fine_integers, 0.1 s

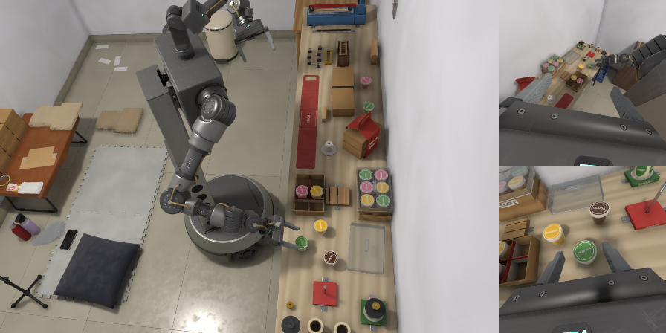R 166 -656 908, 68 -39 -62, -50 -87 0, 71. L 311 -98 1378, -3 -87 -50, -99 10 -11, 110. Camera -107 -1326 2461, 13 57 -81, 91 -39 -13
16578,-65553,90752,25474,-6720,12418,7116,31073,-9750,137832,14572,-17215,9696,11000

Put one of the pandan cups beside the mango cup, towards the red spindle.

16935,-65748,90134,25475,-6722,12410,6716,31072,-9768,137834,14571,-17217,9692,11000
